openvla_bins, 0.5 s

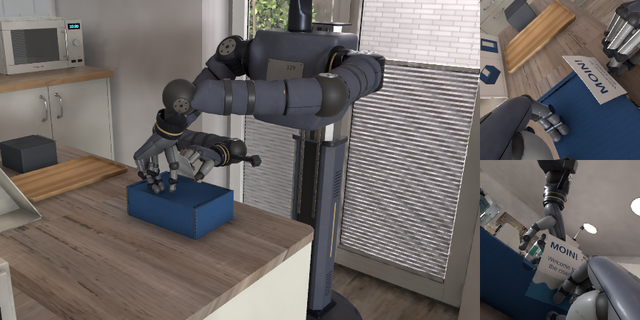R -141 53 1270, -52 74 -43, -33 -64 -69, 4, tips 14 31 124, 16 58 124, 7 44 74, -10 40 66, -21 39 60. L -167 59 1119, 14 97 20, 80 1 -60, 26, tips 15 -26 124, 23 -68 126, 6 -67 126, -10 -40 66, -22 -39 60. Base. Camera 1379, 2 -95 -32

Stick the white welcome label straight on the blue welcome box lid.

128 128 128 128 128 128 20 128 128 128 128 131 128 128 128 128 128 128 128 128 128 128 143 123 147 128 128 128 76 128 128 128 128 129 128 128 128 128 128 128 128 128 128 128 128 128 128
